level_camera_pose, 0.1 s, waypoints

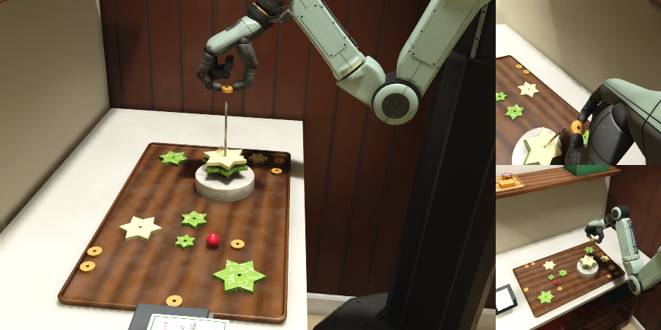R -33 386 1062, 0 100 -9, -100 0 -8, 10, tips 22 35 129, 24 75 130, 8 52 85, -14 49 75. Base. Camera 624, 2 47 88, 100 -4 0
R492596515500600491400500492010t500500500i500500500m500500500r500500500 B500500500

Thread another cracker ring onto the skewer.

R492597515500600491400500492010t500501500i500499499 B500500501
